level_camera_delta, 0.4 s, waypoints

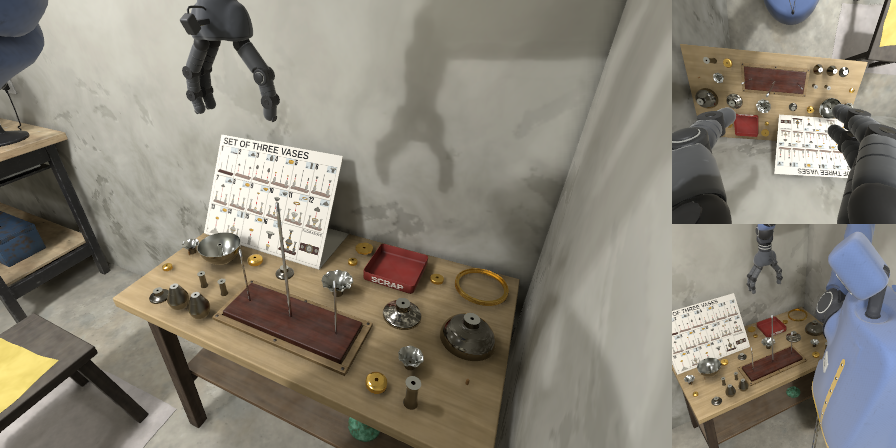R -192 191 710, 0 100 2, -90 0 43, 128, tips 0 -76 177, 15 74 178, -15 74 178. Base. Camera 1493, -1 54 84, 100 2 0

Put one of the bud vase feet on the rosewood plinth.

R505595551512489499474t500511500i500482500m500482500 B500500500
